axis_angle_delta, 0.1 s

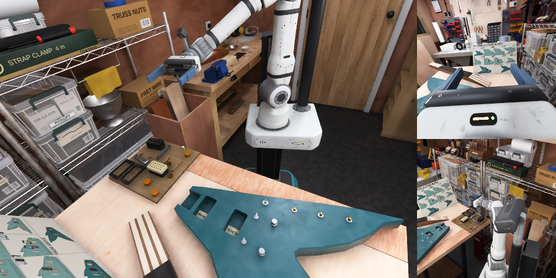R 421 -332 329, 96 -26 -7, -26 -96 -2, 110. Base. Camera 979 -40 561, -75 -25 -61, -22 97 -13

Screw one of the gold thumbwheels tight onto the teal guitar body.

position: -0.1 0.0 0.0
base: 4.1 0.0 -1.9
